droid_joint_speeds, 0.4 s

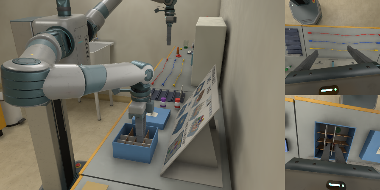R joints 96 75 -104 125 -94 82 -120, 451 -413 46, 0 0 -100, 18 98 0, 18. L joints -33 128 30 99 120 -77 26, 560 447 243, 0 0 -100, 0 100 0, 128. Torso joints 733. Base. Camera 520 -1123 539, -8 91 -40, 100 8 -1

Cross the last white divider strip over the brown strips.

[0.16, -0.03, 0.15, 0.01, 0.21, 0.22, 0.05, 0.86, 0.00, 0.00, 0.00, 0.00, 0.00, 0.00, 0.00, 0.00, 0.000, 0.000, 0.000, 0.000]
